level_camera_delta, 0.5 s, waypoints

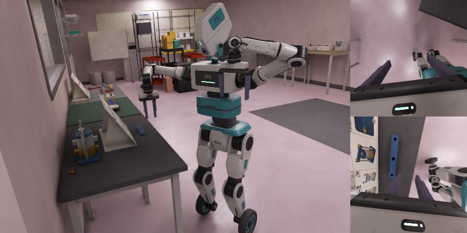R -202 530 1625, 1 100 0, 93 -1 38, 48. L 272 325 1236, 0 100 0, -73 0 68, 128. Base. Camera 1498, -2 32 95, 100 7 0

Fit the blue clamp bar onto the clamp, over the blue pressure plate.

R411559514500503501500 L500500500 B500500500
